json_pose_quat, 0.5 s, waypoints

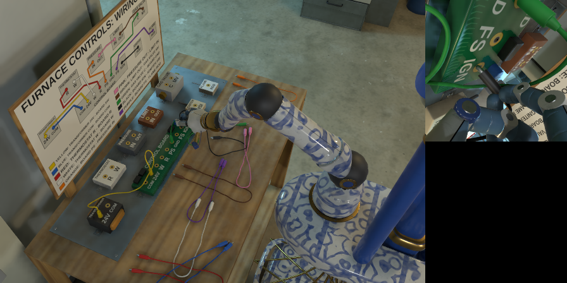R 668 -120 900, 78 -21 -58, 60 2 80, 17, tips 0 29 102, 4 10 143, -9 4 143. Base. Camera 127 798 2071, 26 -58 -77, -91 -42 1
{"arm": {"position": [0.668, -0.120, 0.900], "rotation": [0.386, 0.655, 0.602, 0.243], "gripper": 0.017, "thumb": [0.000, 0.029, 0.102], "index": [0.004, 0.010, 0.143], "middle": [-0.009, 0.004, 0.143]}, "base": [0.000, 0.000, 0.000]}

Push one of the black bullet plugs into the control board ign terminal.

{"arm": {"position": [0.670, -0.121, 0.902], "rotation": [0.380, 0.658, 0.606, 0.237], "index": [-0.008, -0.005, 0.133], "middle": [0.011, -0.005, 0.129]}}
